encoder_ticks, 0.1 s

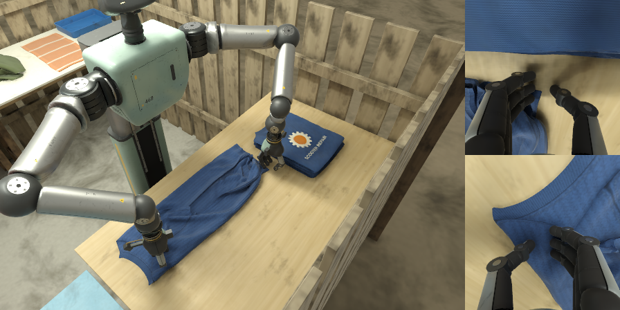R joints 91 62 -121 117 -63 -12 -10, 399 -325 25, -1 0 -100, -88 47 1, 24, tips 0 -22 145, 23 20 146, 0 20 146, -23 20 146. L joints 93 46 -123 110 -61 -9 -29, 449 256 22, 0 1 -100, 100 -1 0, 24, tips 0 22 145, 23 -20 146, 0 -20 147, -23 -20 146. Torso joints 762. Base. Camera 931 -552 1056, -45 52 -72, 77 64 -2
3084,2755,676,3381,1329,1908,1933,24,0,-22,145,23,20,146,0,20,146,-23,20,146,3104,2574,654,3302,1359,1949,1718,24,0,22,145,23,-20,146,0,-20,147,-23,-20,146,762,0,0,2048

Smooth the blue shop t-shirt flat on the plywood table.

3083,2752,677,3376,1329,1910,1928,24,0,-22,145,23,20,147,0,20,146,-23,20,147,3102,2572,654,3297,1360,1951,1715,24,0,22,145,23,-20,146,0,-20,147,-23,-20,146,762,0,0,2048
